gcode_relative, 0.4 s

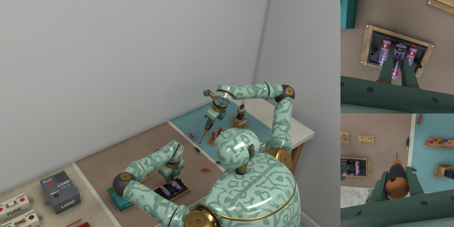R 453 -232 276, 29 1 -96, 14 -99 4, 33. L 456 16 74, 10 -2 -100, -7 -100 1, 17. Base. Camera -365 853 1373, 56 -56 -61, -70 -72 2

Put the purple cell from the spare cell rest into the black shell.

T1 G91 G1 X0.0 Y0.0 Z0.0 A0.0 B0.0 C0.0 S0.0
T2 G91 G1 X-6.3 Y-1.4 Z-23.5 A0.5 B0.3 C-3.3 S0.0
